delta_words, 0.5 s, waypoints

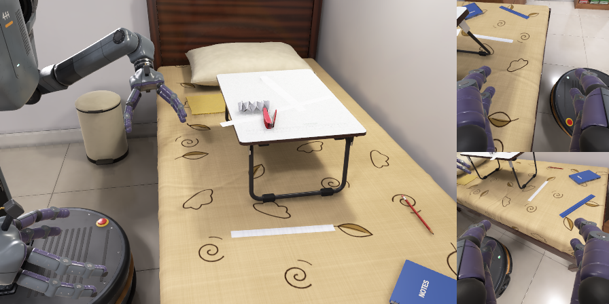R -290 555 530, 62 57 54, 62 7 -78, 151, tips 22 -87 176, 22 87 176, -22 87 176, -22 -87 176. L -232 595 1120, 25 66 -71, -95 4 -30, 151, tips 22 88 176, 22 -88 176, -22 -88 176, -22 88 176. Camera 1321, 0 54 84, 100 0 0

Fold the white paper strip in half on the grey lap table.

R right 60 down 10 away 30 tipnear 1 ccw 6 tipright 2 close 23t500514500i500485500m500485500r500515500 L right 0 tipaway 0
